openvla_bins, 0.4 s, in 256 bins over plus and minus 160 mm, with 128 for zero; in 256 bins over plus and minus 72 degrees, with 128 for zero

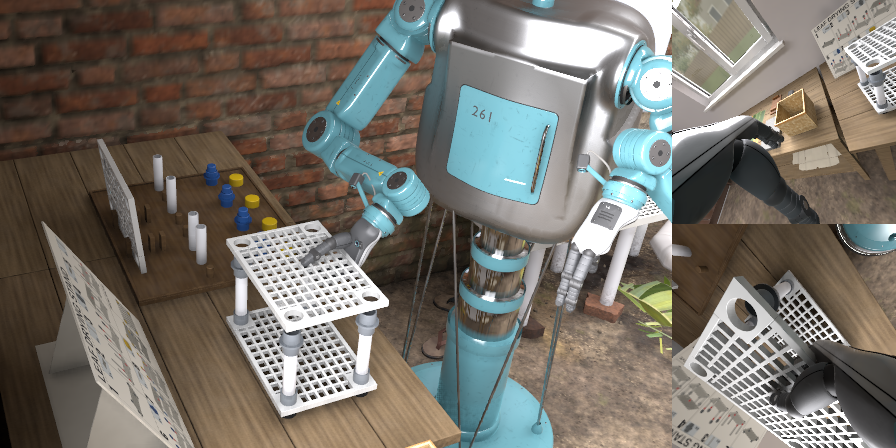R -50 74 1451, -85 23 -48, -2 88 47, 2, tips 15 37 124, 21 53 125, 4 54 126. L 376 91 1280, -7 85 53, 58 -40 71, 96, tips 15 12 123, 21 -106 124, 4 -106 125. Base. Camera 1037, 7 -85 -53

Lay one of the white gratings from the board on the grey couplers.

127 134 132 129 128 129 0 128 128 128 128 128 128 128 128 128 128 128 128 128 128 128 255 128 128 128 128 128 128 128 128 128 128 128 128
